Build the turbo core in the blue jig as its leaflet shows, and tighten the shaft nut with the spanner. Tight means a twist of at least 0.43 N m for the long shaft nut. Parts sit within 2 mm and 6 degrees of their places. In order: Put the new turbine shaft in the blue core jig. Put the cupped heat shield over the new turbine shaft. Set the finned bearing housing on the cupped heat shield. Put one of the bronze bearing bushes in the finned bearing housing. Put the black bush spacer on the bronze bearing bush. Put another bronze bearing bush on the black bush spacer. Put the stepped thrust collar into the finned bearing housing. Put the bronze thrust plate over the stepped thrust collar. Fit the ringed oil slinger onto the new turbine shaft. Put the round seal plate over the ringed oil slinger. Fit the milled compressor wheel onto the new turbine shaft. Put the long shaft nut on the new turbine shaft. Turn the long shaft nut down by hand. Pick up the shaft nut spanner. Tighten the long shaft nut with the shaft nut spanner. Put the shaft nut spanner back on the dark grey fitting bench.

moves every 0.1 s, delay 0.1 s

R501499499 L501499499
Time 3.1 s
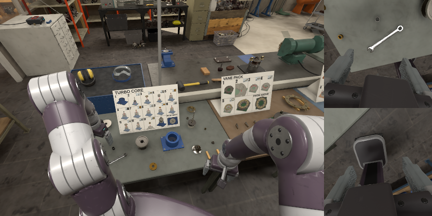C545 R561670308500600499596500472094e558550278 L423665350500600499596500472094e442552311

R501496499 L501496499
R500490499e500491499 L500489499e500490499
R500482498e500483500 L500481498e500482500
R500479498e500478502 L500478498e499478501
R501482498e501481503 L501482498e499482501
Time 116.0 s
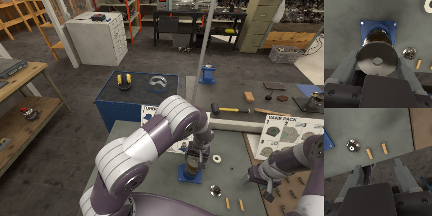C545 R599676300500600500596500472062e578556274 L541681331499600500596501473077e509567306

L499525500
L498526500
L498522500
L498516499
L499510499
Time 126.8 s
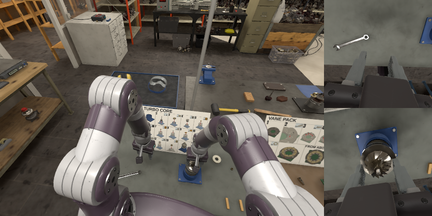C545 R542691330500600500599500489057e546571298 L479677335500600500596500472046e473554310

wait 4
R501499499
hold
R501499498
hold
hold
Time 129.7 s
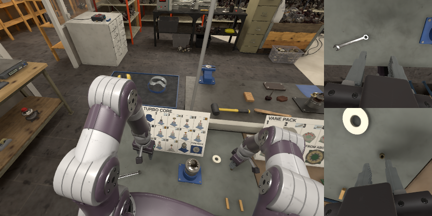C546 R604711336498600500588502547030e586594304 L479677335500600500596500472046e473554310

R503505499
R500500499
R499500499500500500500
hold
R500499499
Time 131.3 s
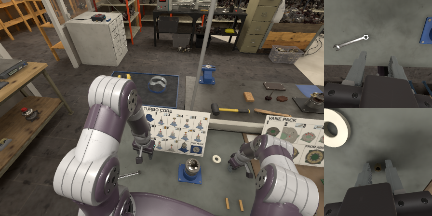C546 R607726337500600500595500531030e589608306 L479677335500600500596500472046e473554310

hold
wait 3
R498499499
hold
hold
hold
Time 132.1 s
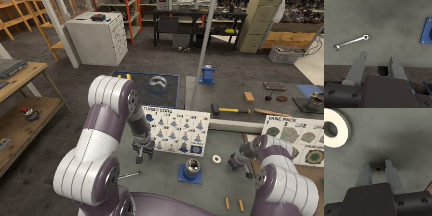C546 R607726337500600500595500531030e589608306 L479677335500600500596500472046e473554310

R500499500500500500470
hold
R499499499
hold
hold
hold
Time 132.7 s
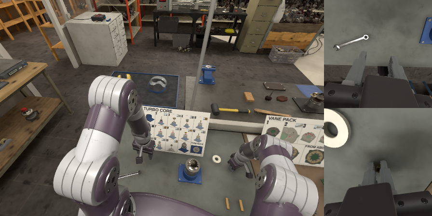C546 R607726337500600500595500531012e589608306 L479677335500600500596500472046e473554310

R499487499500493500500
R497474499500483499500
R490463499500472499500
R483459497499464500500
R476458496499460500500
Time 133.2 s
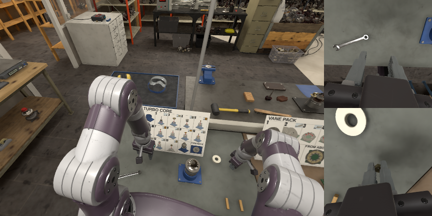C546 R604715337500600501582499557012e587600305 L479677335500600500596500472046e473554310

R471461496499459500500
R467464496499459500500
R465467495499459500500
R462469495499459500500
R461471495499459501500
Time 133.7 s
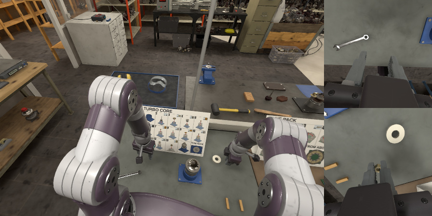C546 R589697335501600501523499597012e577581302 L479677335500600500596500472046e473554310

R460472495499459501500
R459474495499459501500
R457476494499458500500
R457478494499459500500
R456479494500459501500
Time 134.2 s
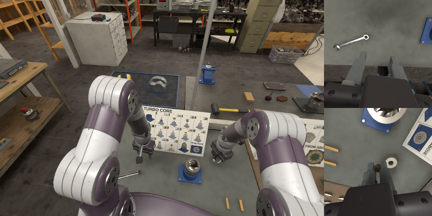C545 R569683333501600500452501588012e563568297 L479677335500600500596500472046e473554310

R455482494500459501500
R454488494499459501500
R455494494499460501500
R464506495500465501500
R477514497500472501500
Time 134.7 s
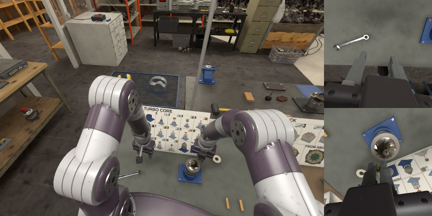C545 R546677331501600500406501535012e550562292 L479677335500600500596500472046e473554310

R489513498500483501500
hold
hold
hold
hold
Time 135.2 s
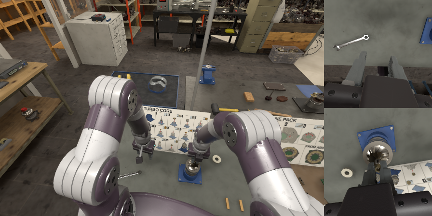C546 R542682330500600500401500515012e547564294 L479677335500600500596500472046e473554310

hold
R500502499
R500505499
R500506499
R500506499
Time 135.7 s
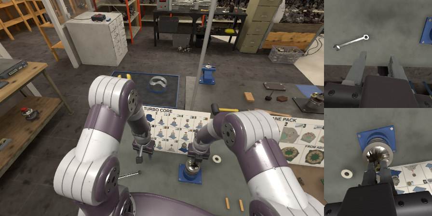C545 R542683330500600500401500515012e547565295 L479677335500600500596500472046e473554310

R500505499
R500504499500504500500
R500502499500522500500
R500501498500543500500
R500501498500555500500
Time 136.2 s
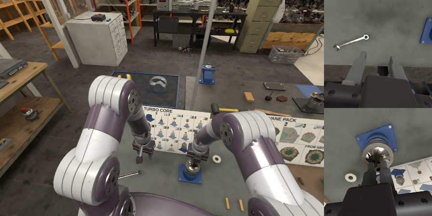C545 R542685331500600500404500527012e547567296 L479677335500600500596500472046e473554310

R500501498500557500500
R500501498500557500500
R500501498500557501500
R500501498500557501500
R500501498500558501500
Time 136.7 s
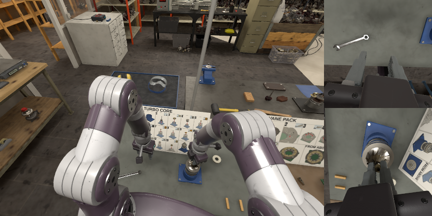C545 R542685330500600500481500598012e546567296 L479677335500600500596500472046e473554310

R500501498500557501500
R500501498500558501500e500503498 Le500500501
R500501499500558501500
R500501498500557501500
R500501498500557501500
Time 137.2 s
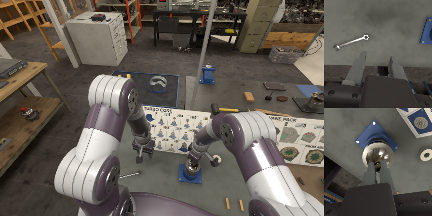C545 R542685331500600500574500568012e547567295 L479677335500600500596500472046e473554311

R500501498500558501500
R500501498500557501500
R500501498500556501500
R500501498500557501500
R500501498500558501500
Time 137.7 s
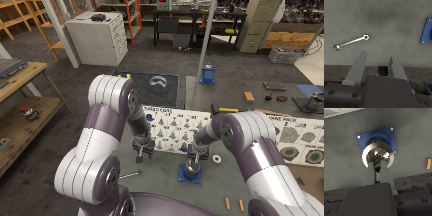C545 R542685331501600500596499473012e546567295 L479677335500600500596500472046e473554311

R499501498500558501500
R499501498500557501500
R500501498501557501500
R500501498501557501500
R500501498500558501500
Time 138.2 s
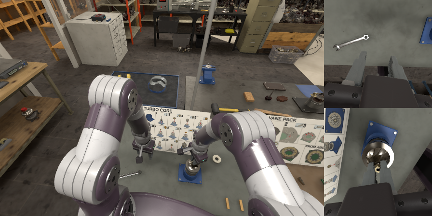C545 R542685331501600500527500404012e546567296 L479677335500600500596500472046e473554311

R499501498500557501500
R499501498501557501500
R499501498501557501500
R500501498500558501500
R500501498500554501500
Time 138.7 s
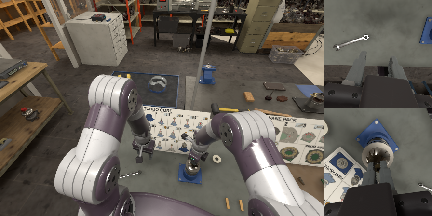C545 R542685331501600500432500427012e546567296 L479677335500600500596500472046e473554311

R500498498500535501500
R500496498
R500496499500503500500
hold
hold
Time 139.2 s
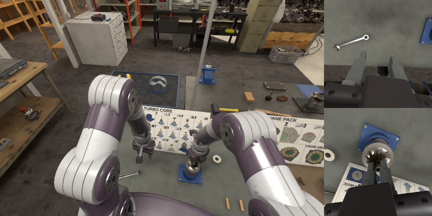C546 R542684330500600500408500460012e546566295 L479677335500600500596500472046e473553310

R499496499500500500511
hold
R500498498
hold
hold
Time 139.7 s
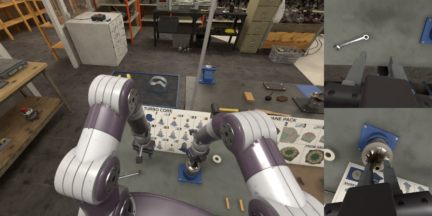C545 R542684330500600500408500460023e546566295 L479677335500600500596500472046e473553311

R500501499
R500502499500496500500
R500501499500478500500
R500500499501457500500
R500499498501446500500
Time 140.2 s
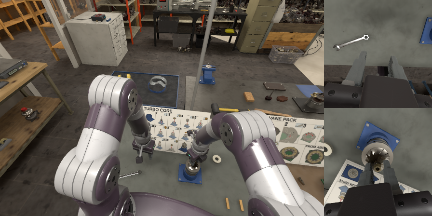C545 R542685330500600500418500442023e546567296 L479677335500600500596500472046e473554310

R501499498500445500500
R501499499500444499500
R500500499500444499500
R500500499500444500500
R500499499500445500500
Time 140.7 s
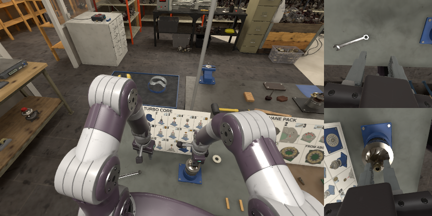C545 R542685330500600500504500400023e546566296 L479677335500600500596500472046e473554310

R500499499500444500500
R500499499500444499500
R500499499500444499500
R500499499500444500500
R500500499500444500500
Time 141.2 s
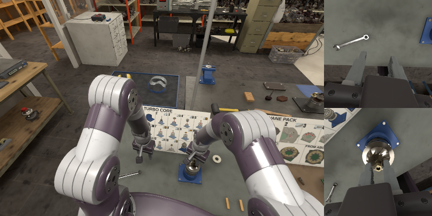C545 R542684330500600500587500451023e546566296 L479677335500600500596500472046e473554310

R501500499500445499500
R501499499500444499500
R500499498500444500500
R500499498500444500500
R500499499500444499500
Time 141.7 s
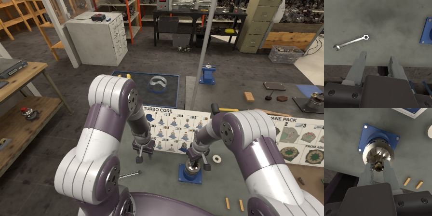C545 R542685330499600500588501547023e547566296 L479677335500600500596500472046e473554310

R500499499501444499500
R500500499501444500500e500502497 Le500500501
R500499499500444500500
R501499499500444499500
R501499498500444499500
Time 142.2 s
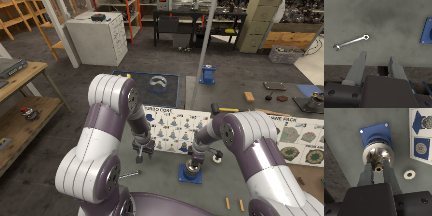C545 R542684330499600500518500598023e547566295 L479676335500600500596500472046e473553311

R500500498500444499500
R500499499500444500500
R500499499500448500500
R500499499501466500500
hold
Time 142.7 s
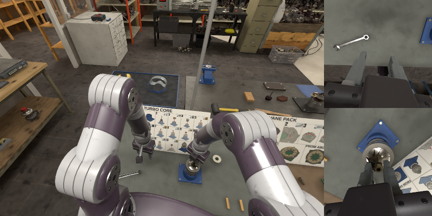C545 R542684330500600499423500563023e547566295 L479676335500600500596500472046e473553311

hold
R500499499500500500477
hold
hold
hold
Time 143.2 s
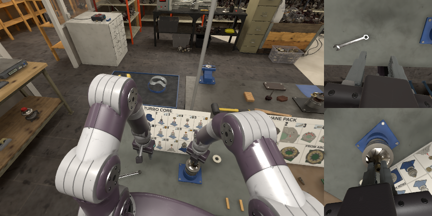C545 R542684330500600500419500559012e546566295 L479676335500600500596500472046e473553311

R501500499500504500500
R501500499500523500500
R500500499500543500500
R500500499500553500500
R500500499500555501500
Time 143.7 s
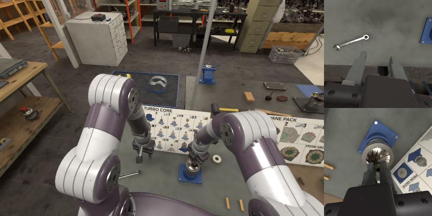C545 R542684330500600500442500581012e547566295 L479676335500600500596500472046e473553311

R501500498500556501500
R501500498500556501500
R500500498500556501500
R500500499499556501500
R500500499499556501500
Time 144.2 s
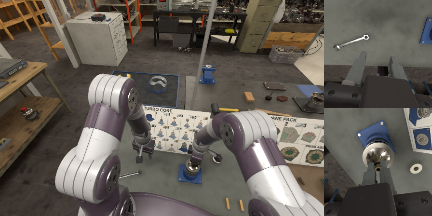C545 R542684330500600501546500589012e547566295 L479676335500600500596500472046e473553311

R500500498500556501500
R500500498500556501500
R500500498500556501500
R500500498500556501500
R500500498500556501500
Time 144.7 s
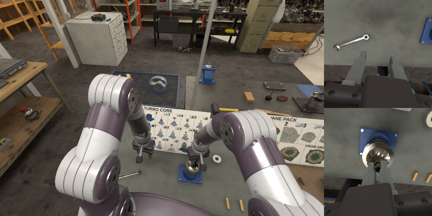C546 R542684330500600500600500508012e546566296 L479676335500600500596500472046e473553310

R499500498500556501500
R499500498500556501500
R499500498500556501500
R500500498500556502500
R499500499500555502500
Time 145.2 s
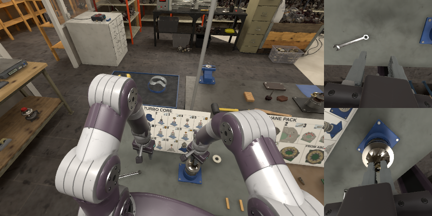C546 R542684330501600500560499420012e546566296 L479676335500600500596500472046e473553310

R499500499500555501500
R499500499500556501500
R500500499501556501500
R500500499500556501500
R499500499500556501500
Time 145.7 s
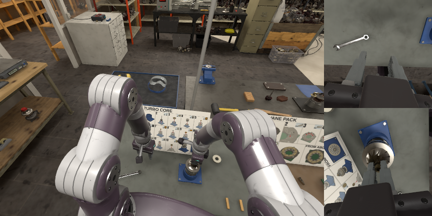C545 R542684330500600500465500406012e546566296 L479676335500600500596500472046e473553311

R499500499500556500500
R499500499500552500500
R500500499500533500500
hold
R500500499500502500500
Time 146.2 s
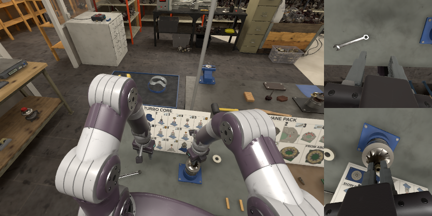C545 R542684330500600500408500460012e546566296 L479676335500600500596500472046e473553311

hold
hold
R500500499500499500511
hold
hold
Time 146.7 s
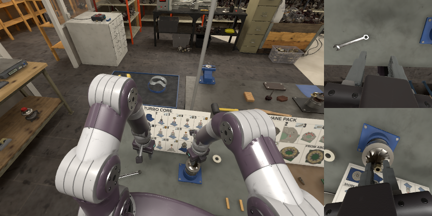C545 R542685330501600500408500461023e546566296 L479676335500600500596500472046e473553311

hold
R500499499500496500500
R500499499500478500500
R500499499501457500500
R500499499501446500500
